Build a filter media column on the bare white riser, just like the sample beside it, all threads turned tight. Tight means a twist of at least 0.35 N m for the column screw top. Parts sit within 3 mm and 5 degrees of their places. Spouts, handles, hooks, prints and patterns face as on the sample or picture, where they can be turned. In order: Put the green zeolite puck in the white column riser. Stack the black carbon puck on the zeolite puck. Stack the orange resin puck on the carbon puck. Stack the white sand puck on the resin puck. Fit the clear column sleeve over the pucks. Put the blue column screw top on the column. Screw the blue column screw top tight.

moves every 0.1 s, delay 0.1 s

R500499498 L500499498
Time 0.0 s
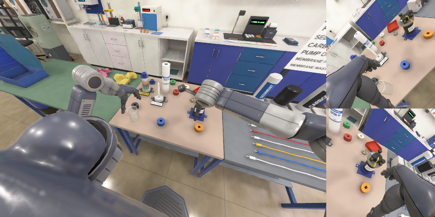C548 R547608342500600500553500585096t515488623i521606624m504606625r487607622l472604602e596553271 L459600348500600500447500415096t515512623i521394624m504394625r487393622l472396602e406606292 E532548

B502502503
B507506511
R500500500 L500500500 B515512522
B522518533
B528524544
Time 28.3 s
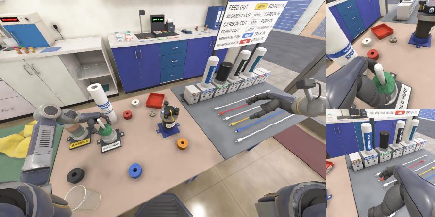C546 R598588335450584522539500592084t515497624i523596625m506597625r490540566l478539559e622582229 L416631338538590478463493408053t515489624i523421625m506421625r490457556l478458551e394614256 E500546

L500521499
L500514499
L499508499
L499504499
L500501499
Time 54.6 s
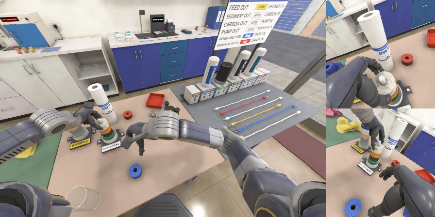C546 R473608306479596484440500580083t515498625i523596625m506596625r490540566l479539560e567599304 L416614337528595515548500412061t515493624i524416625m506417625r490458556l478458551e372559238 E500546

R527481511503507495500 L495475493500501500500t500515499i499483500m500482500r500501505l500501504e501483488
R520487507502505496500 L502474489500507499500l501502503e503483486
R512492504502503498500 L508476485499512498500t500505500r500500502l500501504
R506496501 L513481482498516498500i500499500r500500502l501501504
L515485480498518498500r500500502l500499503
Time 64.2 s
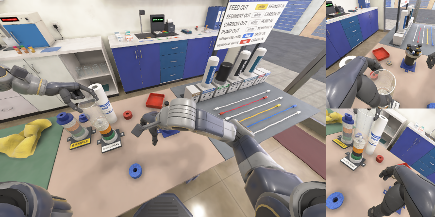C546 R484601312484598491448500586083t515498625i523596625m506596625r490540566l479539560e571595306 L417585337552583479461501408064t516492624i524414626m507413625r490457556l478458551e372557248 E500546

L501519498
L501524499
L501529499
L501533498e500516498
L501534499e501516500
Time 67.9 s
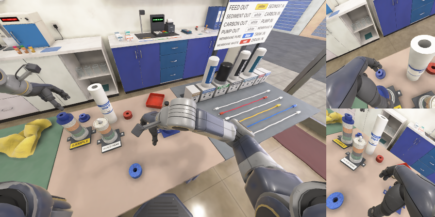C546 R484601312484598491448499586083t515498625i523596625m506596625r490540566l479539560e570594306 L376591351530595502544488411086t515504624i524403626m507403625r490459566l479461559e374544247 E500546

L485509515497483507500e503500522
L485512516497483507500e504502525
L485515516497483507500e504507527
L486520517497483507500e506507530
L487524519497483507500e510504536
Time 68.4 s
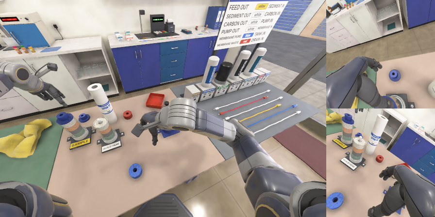C546 R484601311484598491448499586083t515498625i523596625m506596625r490540566l479539560e570594306 L365599361516599504574491434086t515504624i524403626m507403625r490459566l479461559e376546263 E500546

L488531521497483507500
L489537521498483507500
L491543519498485506500
L493547517498487505500e520525538
L496547512499491504500
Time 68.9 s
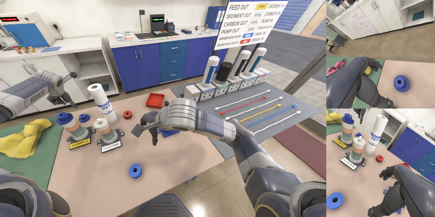C546 R484601311484598491448499586083t515498625i523596625m506596625r490540566l479539560e570594306 L358617371504600502591497458086t515504624i524403626m507403625r490459566l479461559e382553280 E500546

L498542507499495503500
L500531502499497502500
L501519500
L501508499
hold
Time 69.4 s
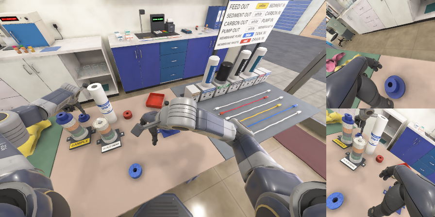C546 R484600311484598491448499586083t515498625i523596625m506596625r490540566l479539560e570594306 L356637375499600499595500467086t515504624i524403626m507403625r490459566l479461559e389565290 E500546

hold
hold
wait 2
L501497498
hold
hold
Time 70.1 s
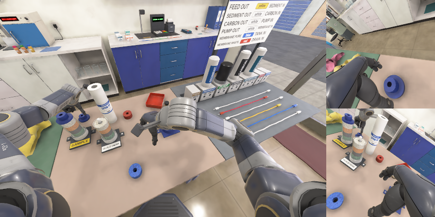C546 R484600311484598491448500586083t515498625i523596625m506596625r490540566l479539560e570594306 L356637376499600500594501467086t515504624i524403626m507403625r490459566l479461559e389564290 E500546

hold
L502507499t500492500i500507500m500508500
L502515500501500499500t500488500i500511500m500512500
L502520500t500489500i500510500m500512500
L502520499t500498500i500499500m500501500e507511507
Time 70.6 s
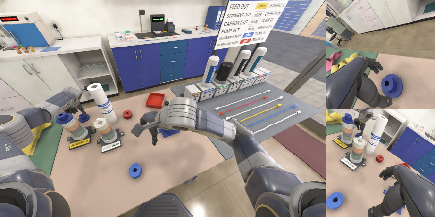C546 R484600311484598491448499586083t515498625i523596625m506596625r490540566l479539560e570594306 L357643376500600500594500467065t515493624i524413626m507414625r490459566l479461559e389568291 E500546

L501515499t500495500i500502500m500502500
L501509498t500498500m500504500
L502504498t500496500
Lt500497500i500504500
Li500504500
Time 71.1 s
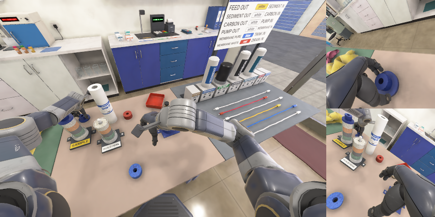C546 R484601311484598491448499586083t515498625i523596625m506596625r490540566l479539560e570594306 L357649376500600500594500467058t515489625i524415626m507418625r490459566l479461559e391571292 E500546

Lt500496500i500501500m500503500
Lt500499500i500502500m500501500
Lt500501500e501508500
Lm500499500e501516497
Lt500501500e502520497
Le503519497
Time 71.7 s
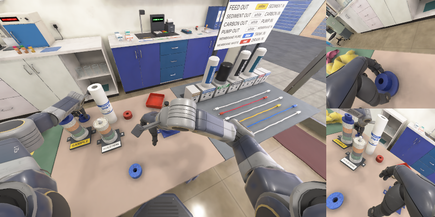C546 R484601311484598491448499586083t515498625i523596625m506596625r490540566l479539560e570594306 L357649376500600500594500467053t515488625i524419626m507419625r490459566l479461559e391577290 E500546

Le504519498
Le505518499
Le507518500
Le508518501
Le509517501
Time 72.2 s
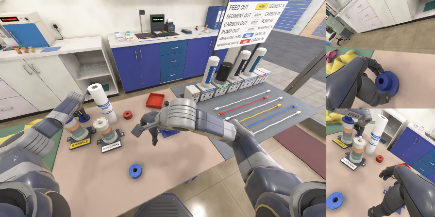C546 R484601311484598491448500586083t515498625i523596625m506596625r490540566l479539560e570594306 L357648376500600500594500467053t515488625i524419626m507419625r490459566l479461559e392585288 E500546

Le510516502
Le511515503
Le512515504
Le513514504
Le514512505
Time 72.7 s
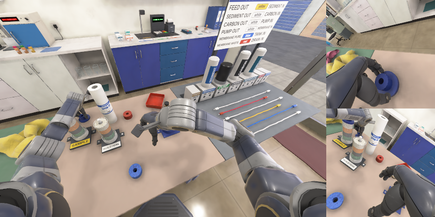C546 R484601311484598491448500586083t515498625i523596625m506596625r490540566l479539560e570594306 L357648376501600500594500467053t515488625i524419626m507419625r490459566l479461559e399595289 E500546

Le514511506
Le514510506
Le514509506
Le515507507
Le515506508
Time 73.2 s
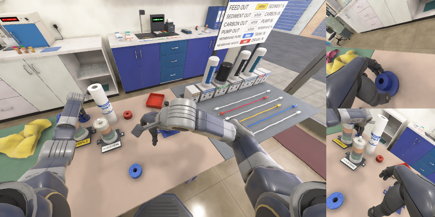C546 R484601311484598491448500586083t515498625i523596625m506596625r490540566l479539560e570594306 L357648376501600500594500467053t515488625i524419626m507419625r490459566l479461559e406601291 E500546

Le515505508
Le515504508
Le515503509
Le516502509
Le515500509
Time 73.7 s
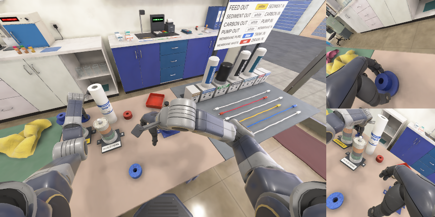C546 R484601311484598491448500586083t515498625i523596625m506596625r490540566l479539560e570594306 L357649376501600500594500467053t515488625i524419626m507419625r490459566l479461559e415604295 E500546

Le515499509
Le515498510
Le514497510
Le514495510
Lt500493500i500508500m500508500
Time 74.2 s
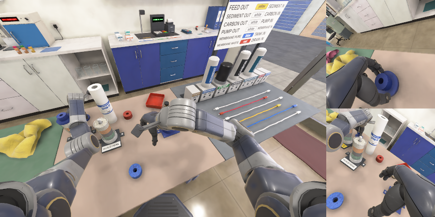C546 R484601311484598491448500586083t515498625i523596625m506596625r490540566l479539560e570594306 L357649376501600500594500467053t515488625i524419626m507419625r490459566l479461559e423604299 E500546

L501499499t500488500i500512500m500512500e505497504
L501500499t500488500i500513500m500512500
L501500499t500489500i500507500m500511500
L501501498t500496499i499503499m500502499
Lt501486497i499506498m499504497r500500498l500500498
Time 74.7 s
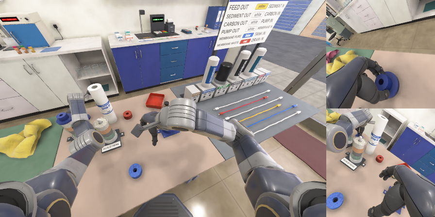C546 R484601311484598491448499586083t515498625i523596625m506596625r490540566l479539560e570594306 L356648376500600501594500467036t515481625i524430626m507430627r490459566l479461559e424603300 E500546

L501499498t502478494i498510497m499508496r500500497
L501492499t502476493i498511497m499510496r500500497l501500497
L501481499t502476493i498514496m500513496r500500497
L501467498r500500497l501499498
L503458496m500512496r500500497l500500498
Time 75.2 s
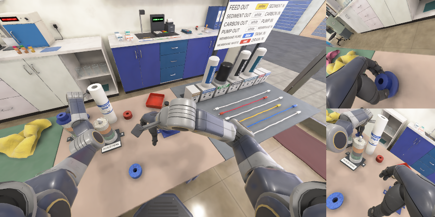C546 R484601311484598491448500586083t515498625i523596625m506596625r490540566l479539560e570594306 L357643376500600500594500467034t515479624i523430625m506430625r490459562l479461556e425602301 E500546

L506451495i499514497r500500497l500500498
L508449494
L510450492500499500500r500499497l500499498
L513451489t501479495i498512497m500510497l500499498
L517453485499499500500t502477494i498513497m500511497
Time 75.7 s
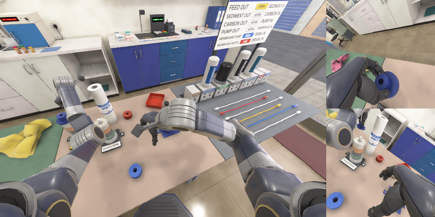C546 R484601311484598491448500586083t515498625i523596625m506596625r490540566l479539560e570594306 L359620373500600501595500468034t515479624i524430626m506430625r490459558l479460553e426598304 E500546

L521455482t502475493m500511496r499499499l500499499e512491508
L526459480500498500500e517493508
L531464477r499499499l500499499
L534470474499498500500
L537477473499497500500
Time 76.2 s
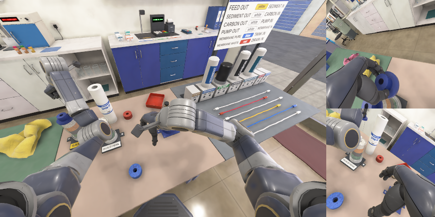C546 R484601311484598491448500586083t515498625i523596625m506596625r490540566l479539560e570594306 L374595362500600501596501470034t515479624i524430626m507430625r490458556l478458551e435596307 E500546

L540484473499497499500e524507500
L543490472499498499500e536506500
L544495472499497500500e546505498
L545501473499497500500e550506493
L545507474499497500500e552507488
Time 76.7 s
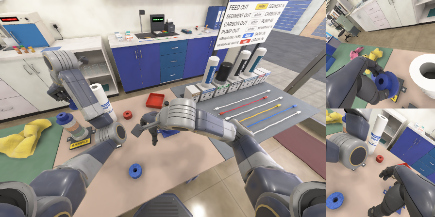C546 R484601311484598491448500586083t515498625i523596625m506596625r490540566l479539560e570594306 L396589347500600501597500475034t515479624i524430626m507430625r490458556l478458551e455600306 E500546

L542511476499497500500e550508483
L538515480499498500500e545509479
L529516485499498500500e534509479
L517514490e518509484
L507509495t502479495i498512497m499510497r500499500
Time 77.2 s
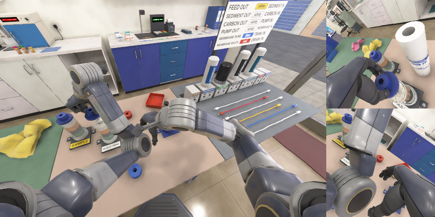C546 R484601311484598491448499586083t515498625i523596625m506596625r490540566l479539560e570594306 L416596337500600501598500479034t515479624i524430626m507430625r490458556l478458551e475605295 E500546

L502504498t501483496i499510497m499508497
hold
hold
Li498510498m500508498
hold
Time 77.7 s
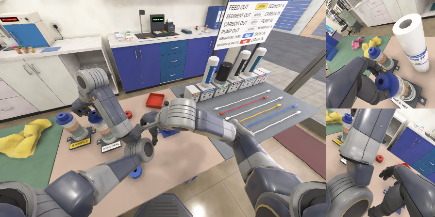C546 R484601311484598491448499586083t515498625i523596625m506596625r490540566l479539560e570594306 L417598336500600500598500479034t515479624i524430625m506430625r490457556l478458551e476606294 E500546

hold
L499500499
hold
hold
hold
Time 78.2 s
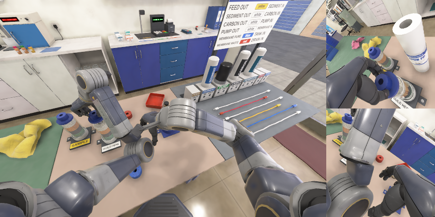C546 R484601311484598491448499586083t515498625i523596625m506596625r490540566l479539560e570594306 L417598336500600500598500479034t515479624i524430626m506430626r490457556l478458551e476606295 E500546

R500499499 L500500499
R500497499e500498500 Le500500498
R500493499e500494500 Le500498495
R500489499e500490499 L500500498e500497493
R500487498e500488499 Le500496491
R500485498e501486499 Le499495490
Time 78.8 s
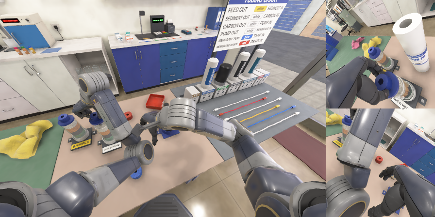C546 R484600311484598491448499586083t515498625i523596625m506596625r490540566l479539560e570595306 L417601336500600500598500480034t515479624i524430626m506430626r490457556l478458551e476609293 E500546

R500483499e501483500 Le499494489
R500481499e501482500 Le499493488
R501480499e501481500 Le498492487
R500480499e501481499 Le498492487
R500481499e500481499 Le498491487
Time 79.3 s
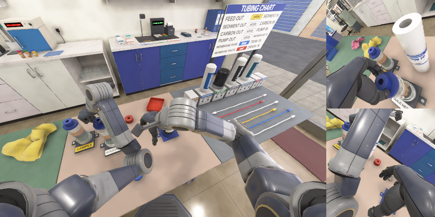C546 R484600311484598491448499586083t515498625i523596625m506596625r490540566l479539560e570595306 L417612336500600500598500480034t515479624i524430626m506430626r490457556l478458551e475615286 E500546

R500482498e500482500 Le498491488
R500483498e501483500 Le498492490
R500485499e501486500 L500499499e498492491
R500488499e500489499 Le498493493
R500491499e500493499
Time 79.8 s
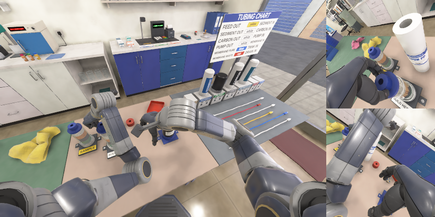C546 R484601311484598491448499586083t515498625i523596625m506596625r490540566l479539560e570595306 L417621336500600500598500479034t515479624i524430626m506430626r490457556l478458551e474620280 E500546

R500494499e500495500 L501498499
hold
L500499499
hold
hold
L499503499
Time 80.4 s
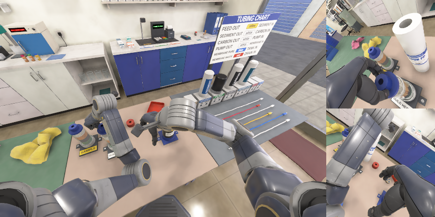C546 R484601311484598491448499586083t515498625i523596625m506596625r490540566l479539560e570594306 L417623336500600500598500479034t515479624i524430626m506430626r490457556l478458551e473621278 E500546

L499507499
L500509499
L500509499
L500509499t500482496
L500509499
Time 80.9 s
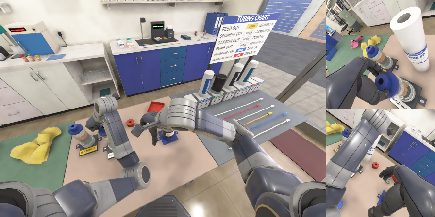C546 R484601311484598491448499586083t515498625i523596625m506596625r490540566l479539560e570594306 L417628337500600500598500479034t515479624i524430626m506430626r490457556l478458551e472623275 E500546

L500508499
L500506499
hold
L499502498t501479496i499511498m500509497
Lt501477494i499512497m500510496
Lt502475494i499513497m500511496
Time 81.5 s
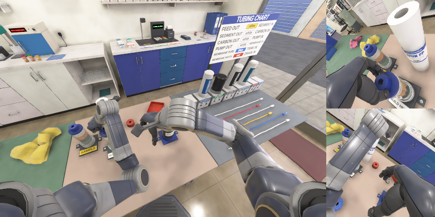C546 R484601312484598491448499586083t515498625i523596625m506596625r490540566l479539560e569594306 L416630337500600500598500479034t514480624i524431626m506431625r490457556l478458551e471624274 E500546

L500502498500501500500t502477495i498512497m500510497
L500502499500509500500t502479495i498511497m500509497
L500502499499520500500t501480496i498510498m500508498
L500502499499533500500t501481496
R500499499 L500502499500543500500t501482497i499509498
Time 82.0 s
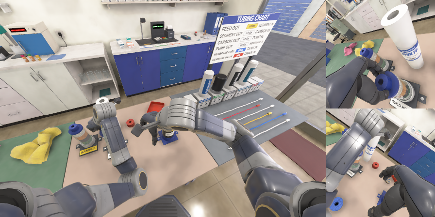C546 R484601312484598491448499586083t515498625i523596625m506596625r490540566l479539560e570594306 L417630337500600500588500452034t514479624i524430626m506431625r490457556l478458551e468627270 E500546

L500502499500548500500m500508498
L500502499499549500500t501483497
L500502499500549500500
L501503498500549500500
L501503498500549500500t501484497m500507498e485492524
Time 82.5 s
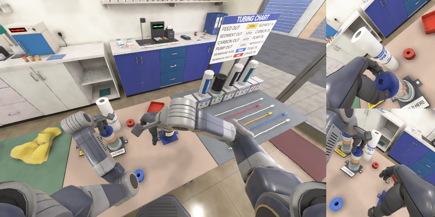C546 R484601312484598491448499586083t515498625i523596625m506596625r490540566l479539560e570594306 L417630337500600500525500403034t514479625i524430626m506430626r490457556l478458551e461630269 E500546

L500502498500546499500
L500502498500530499500
L500502498500514500500
L501502498500507500500
L500502498500505500500
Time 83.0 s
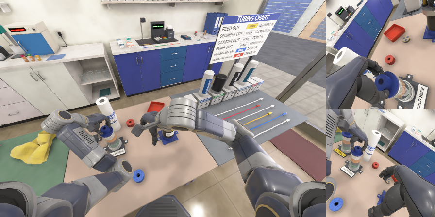C546 R484601312484598491448499586083t515498625i523596625m506596625r490540566l479539560e570594306 L417630337500600501468501405034t515479625i524430626m506430626r490457556l478458551e454626279 E500546

L500502498500504500500
L500502498499504500500
L500502498499505500500
L500502498500505500500
L500502498500505500500
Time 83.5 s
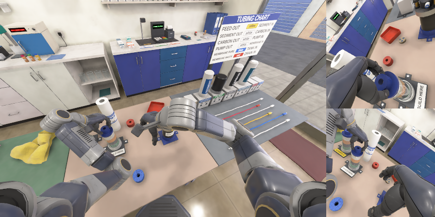C546 R484601312484598491448499586083t515498625i523596625m506596625r490540566l479539560e570594306 L417630337500600501460501408034t515479625i524430626m507430626r490457556l478458551e452625281 E500546

L500502498500505500500
L500502498500505500500
L500502498499504500500
L500502498499504500500
L500502498500505500500
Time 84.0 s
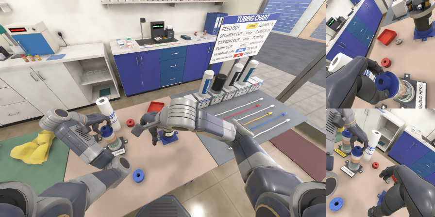C546 R484601312484598491448499586083t515498625i523596625m506596625r490540566l479539560e570594306 L417630337500600500453500412034t515479625i524430626m506430626r490457556l478458551e451624282 E500546

L500502498500505500500
L500502498500505500500
L500502498499505500500e494501498
L500502498499505500500
L500501498500504500500t502484497e490503495
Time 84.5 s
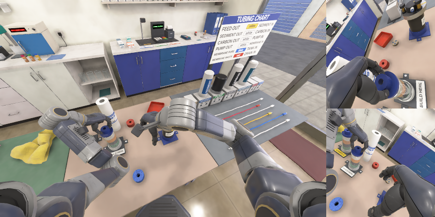C546 R484601312484598491448499586083t515498625i523596625m506596625r490540566l479539560e570595306 L417631337500600500446500416034t514479625i524430626m506430626r490457556l478458551e449624282 E500546

L500501498500504500500e485506491
L500501498500505500500e483506490
L500502498500506500500e481505490
L501502498500512500500e469504487
L501501498500519500500e459501485
